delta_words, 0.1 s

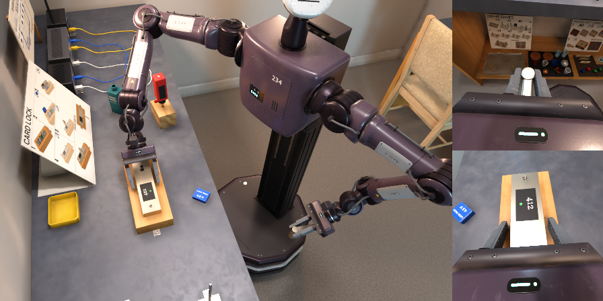R -221 1005 689, 25 64 -72, -94 0 -33, 74. L 295 1084 563, -79 57 -21, -25 0 97, 23. Base. Camera 1066, 4 77 64, 100 -5 0

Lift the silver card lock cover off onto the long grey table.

R right 0 close 40 L right 0 close 23 B500500500
